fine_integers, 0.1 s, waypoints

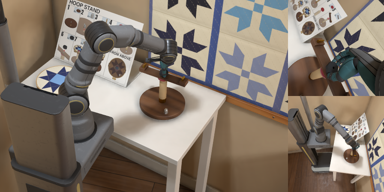R 442 -208 185, -1 -1 -100, 95 31 -1, 29, tips 11 16 105, 21 58 105, 5 58 105. Base. Camera -1040 -696 1425, 70 27 -66, 37 -93 1
44194,-20816,18520,-18380,-25399,170,2900,1093,1635,10465,2071,5832,10521,472,5759,10491,0,0,0

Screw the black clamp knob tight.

44095,-20788,18528,-27477,-15111,120,1403,1593,3435,10065,1920,4975,10344,472,5059,10291,71,-27,0
